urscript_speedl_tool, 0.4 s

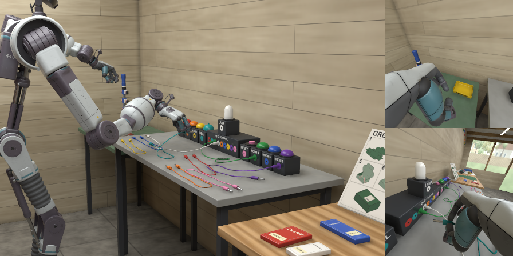R -36 463 2452, 43 90 5, 46 -18 -87, 0, tips 25 44 133, 28 71 135, 9 56 79. L -490 250 3032, 43 88 -18, -39 1 -92, 10, tips 25 -36 133, 26 -80 136, 8 -54 93. Base. Camera 553, 0 17 98, 100 1 0

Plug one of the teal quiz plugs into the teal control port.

speedl(in_tool([0.069, 0.030, 0.124, -0.17, -0.09, 0.31]), a=5) # right
rq_move(255) # right
set_thumb([0.000, 0.000, 0.000]) # right
set_index([0.000, 0.000, 0.000]) # right
set_middle([0.000, 0.000, 0.000]) # right
speedl(in_tool([0.000, 0.000, 0.000, 0.00, 0.00, 0.00]), a=5) # left
rq_move(233) # left
set_thumb([0.000, 0.000, 0.000]) # left
set_index([0.000, 0.000, 0.000]) # left
set_middle([0.000, 0.000, 0.000]) # left
set_base([0.000, 0.000, 0.000])
